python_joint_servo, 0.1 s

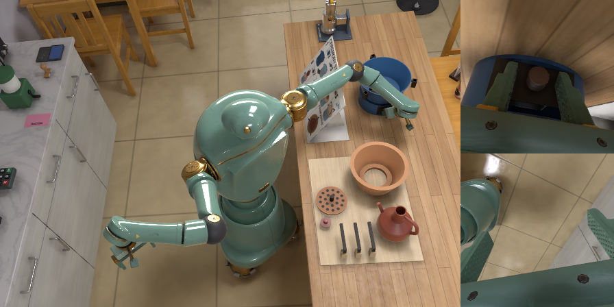R joints 124 15 61 104 13 131 4, 195 -579 364, 0 0 -100, 0 -100 0, 110. L joints 102 90 -121 75 -139 108 -72, 231 709 36, -53 24 -81, -43 -90 1, 45. Torso joints 276. Base. Camera 935 -538 1821, -49 26 -84, 62 78 -12
right.servo_j([2.165, 0.262, 1.065, 1.808, 0.232, 2.294, 0.064])
right.gripper.move(0.110)
left.servo_j([1.776, 1.577, -2.120, 1.305, -2.430, 1.893, -1.254])
left.gripper.move(0.045)
torso.move(0.276)
base.move(0.000, 0.000, 0.000)

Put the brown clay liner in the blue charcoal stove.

left.servo_j([1.815, 1.580, -2.055, 1.337, -2.537, 2.046, -1.332])
